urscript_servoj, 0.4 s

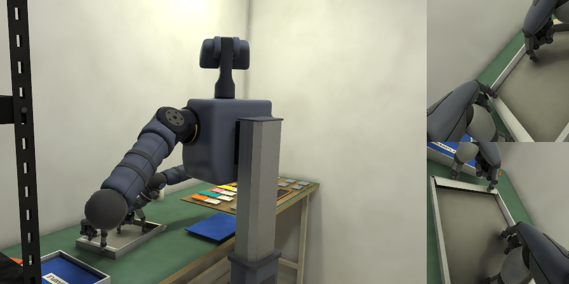R joints 52 7 -95 91 30 -51 37, 391 162 17, 0 0 -100, 49 87 1, 56, tips 15 -2 124, 15 94 125, 6 44 74, -10 41 66, -21 40 60. L joints -42 52 -1 131 0 -48 50, 329 339 39, 10 9 -99, -99 -2 -10, 53, tips 15 0 125, 15 -93 126, 6 -44 74, -10 -40 66, -22 -39 59. Torso joints 827. Base. Camera -765 835 583, 71 -69 -15, -69 -72 3
servoj([0.9142, 0.1136, -1.6612, 1.5846, 0.5299, -0.8841, 0.6533]) # right
rq_move(106) # right
set_thumb([0.015, -0.002, 0.124]) # right
set_index([0.015, 0.094, 0.125]) # right
set_middle([0.006, 0.044, 0.074]) # right
set_ring([-0.010, 0.041, 0.066]) # right
set_little([-0.021, 0.040, 0.060]) # right
servoj([-0.7405, 0.9093, -0.0136, 2.2940, -0.0056, -0.8421, 0.8735]) # left
rq_move(114) # left
set_thumb([0.015, 0.000, 0.125]) # left
set_index([0.015, -0.093, 0.126]) # left
set_middle([0.006, -0.044, 0.074]) # left
set_ring([-0.010, -0.040, 0.066]) # left
set_little([-0.022, -0.039, 0.059]) # left
set_torso([0.827])
set_base([0.000, 0.000, 0.0000])

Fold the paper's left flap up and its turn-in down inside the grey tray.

servoj([0.9064, 0.1155, -1.6652, 1.5748, 0.5223, -0.8745, 0.6532]) # right
rq_move(146) # right
set_thumb([0.015, 0.004, 0.125]) # right
set_index([0.015, 0.091, 0.125]) # right
set_middle([0.006, 0.044, 0.075]) # right
set_little([-0.021, 0.040, 0.059]) # right
servoj([-0.5136, 0.9782, -0.1451, 2.2582, 0.2293, -1.1081, 0.8265]) # left
rq_move(169) # left
set_thumb([0.015, -0.015, 0.125]) # left
set_index([0.015, -0.080, 0.126]) # left
set_middle([0.006, -0.044, 0.070]) # left
set_ring([-0.010, -0.040, 0.061]) # left
set_little([-0.020, -0.040, 0.055]) # left
set_base([0.000, 0.000, 0.0004])
